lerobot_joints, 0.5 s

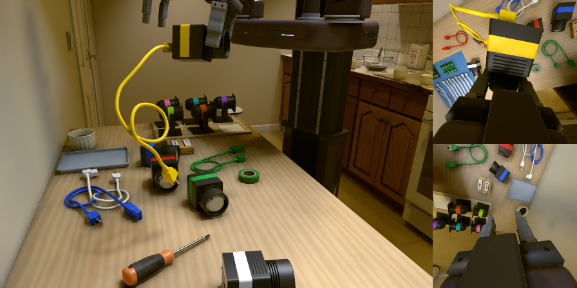R joints 20 -1 21 120 13 29 -121, 378 -277 419, 21 4 -98, 98 0 21, 46. L joints -7 13 25 102 0 23 -52, 479 138 380, 26 -3 -96, -82 -53 -21, 61. Torso joints 977. Base. Camera 978 703 434, -62 -70 -35, -75 66 0
{"right_j1.pos": 19.9, "right_j2.pos": -1.0, "right_j3.pos": 21.5, "right_j4.pos": 119.8, "right_j5.pos": 13.0, "right_j6.pos": 29.4, "right_j7.pos": -121.1, "right_grip.pos": 49, "left_j1.pos": -6.8, "left_j2.pos": 13.4, "left_j3.pos": 25.5, "left_j4.pos": 102.2, "left_j5.pos": 0.4, "left_j6.pos": 23.4, "left_j7.pos": -52.0, "left_grip.pos": 65, "t1.pos": 977.5, "forward.pos": 0.0, "left.pos": 0.0, "turn_left.pos": 0.0}

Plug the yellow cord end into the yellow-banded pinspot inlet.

{"right_j1.pos": 19.9, "right_j2.pos": -1.2, "right_j3.pos": 21.5, "right_j4.pos": 120.0, "right_j5.pos": 13.1, "right_j6.pos": 29.3, "right_j7.pos": -121.2, "right_grip.pos": 49, "left_j1.pos": -6.7, "left_j2.pos": 12.9, "left_j3.pos": 25.5, "left_j4.pos": 102.6, "left_j5.pos": 0.8, "left_j6.pos": 23.1, "left_j7.pos": -52.4, "left_grip.pos": 55, "t1.pos": 977.6, "forward.pos": 0.3, "left.pos": 4.1, "turn_left.pos": -4.8}
